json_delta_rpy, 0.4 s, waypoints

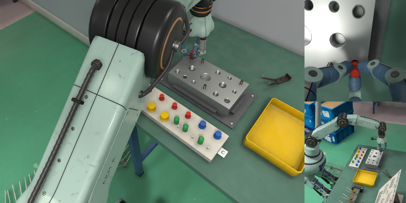R 597 164 72, 0 1 -100, 44 90 0, 8, tips 0 -13 146, 11 6 146, -11 5 146. Base. Camera 95 -108 591, 42 39 -82, 65 -76 -2

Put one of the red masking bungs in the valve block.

{"arm": {"position": {"x": -0.1, "y": -0.2, "z": -16.8}, "grip": 0.00, "thumb": {"thumb_x": 0.0, "thumb_y": 6.8, "thumb_z": -3.0}, "index": {"index_x": -9.3, "index_y": -5.5, "index_z": -5.0}, "middle": {"middle_x": 9.3, "middle_y": -5.2, "middle_z": -5.0}}}
